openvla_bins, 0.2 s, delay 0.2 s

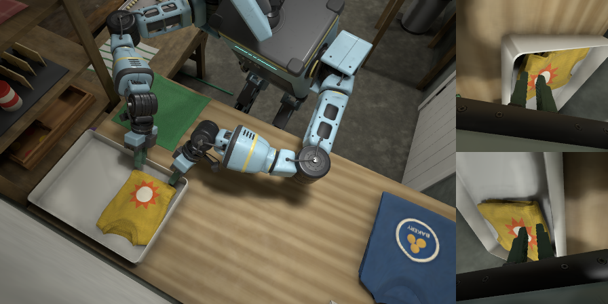R -292 34 995, -19 85 50, 37 -41 83, 15. L -174 87 972, -52 65 56, -37 41 -83, 15. Base. Camera 991, 4 -46 -89

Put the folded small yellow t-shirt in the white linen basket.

129 122 121 136 133 126 35 132 123 121 139 133 126 34 128 128 128
